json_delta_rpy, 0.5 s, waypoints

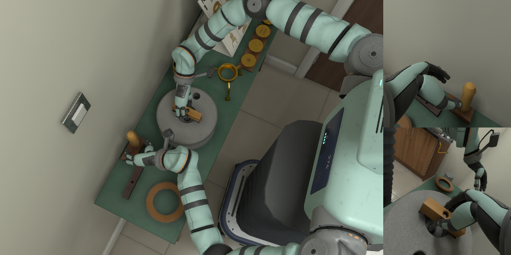R 459 -119 885, -23 10 -97, 14 99 7, 18, tips 12 25 104, 17 56 105, 3 56 105. L 568 60 918, 52 -48 -71, -68 -73 0, 51, tips 12 -7 105, 18 -71 106, 4 -71 106. Camera 309 298 2119, 9 -28 -95, -95 -31 0

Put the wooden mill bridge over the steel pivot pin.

{"right": {"position": {"x": 0.3, "y": 0.5, "z": -12.3}, "rotation": {"roll": -0.1, "pitch": 0.2, "yaw": -0.3}, "grip": 0.05, "thumb": {"thumb_x": 0.8, "thumb_y": 16.0, "thumb_z": -5.0}, "index": {"index_x": -0.2, "index_y": -9.8, "index_z": -2.9}, "middle": {"middle_x": 0.3, "middle_y": -5.0, "middle_z": -1.7}}, "left": {"position": {"x": 0.2, "y": -0.4, "z": 0.0}, "rotation": {"roll": 0.2, "pitch": 0.3, "yaw": -0.3}, "thumb": {"thumb_x": 0.1, "thumb_y": 0.2, "thumb_z": 0.0}, "index": {"index_x": 0.0, "index_y": -0.6, "index_z": 0.0}, "middle": {"middle_x": 0.0, "middle_y": 0.1, "middle_z": 0.0}}}
